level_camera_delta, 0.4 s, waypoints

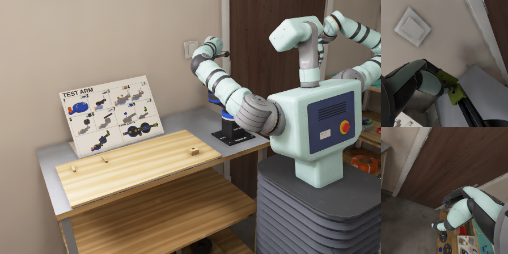R 570 370 1526, -1 100 0, -9 0 100, 44, tips 12 11 104, 18 68 106, 3 68 105. L 51 454 1632, -3 100 5, 47 6 -88, 0, tips 13 -31 104, 21 -43 106, 6 -44 106. Base. Camera 692, -2 41 91, 100 5 0

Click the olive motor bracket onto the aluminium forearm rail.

R500500501500500500500t500500500m500500500 L500507501500500500500t504473487i496513494m498514491 B500500500
